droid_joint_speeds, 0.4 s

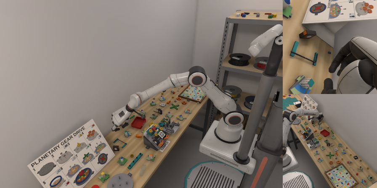R joints -26 36 85 25 25 -82, 722 365 74, 33 -14 -93, 36 93 -2, 7, tips 25 47 155, 25 87 157, 9 62 105, -14 57 94, -30 56 84. Torso joints 504. Base. Camera -60 1024 1004, 54 -65 -54, -80 -60 -8

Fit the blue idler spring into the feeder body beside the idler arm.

[-0.02, 0.70, -1.03, 0.17, 0.68, -1.19, 0.95, 0.000, 0.000, 0.000, 0.000, 0.000, 0.000, 0.000, 0.000, 0.000, 0.000, 0.000, 0.000, 0.000, 0.000, 0.000, 0.000, 0.000, 0.000, 0.000]
